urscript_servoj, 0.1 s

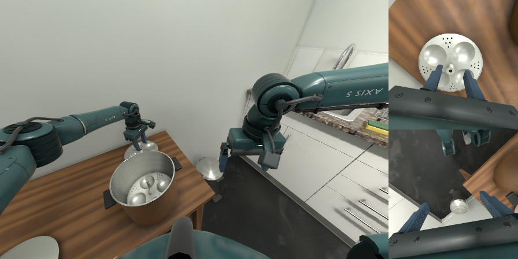R joints 125 48 -112 131 -69 79 -101, 323 -158 250, 1 1 -100, 4 100 1, 110. L joints 84 23 -102 47 -84 76 -87, 615 233 73, -1 1 -100, -94 35 1, 46. Torso joints 411. Base. Camera 115 -6 551, 79 -6 -62, -7 -100 0
servoj([2.1805, 0.8290, -1.9504, 2.2869, -1.2116, 1.3703, -1.7549]) # right
rq_move(0) # right
servoj([1.4692, 0.3965, -1.7801, 0.8154, -1.4735, 1.3342, -1.5132]) # left
rq_move(148) # left
set_torso([0.411])
set_base([0.000, 0.000, 0.0000])

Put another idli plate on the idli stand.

servoj([1.4580, 0.3839, -1.7761, 0.7627, -1.4692, 1.3319, -1.5524]) # left
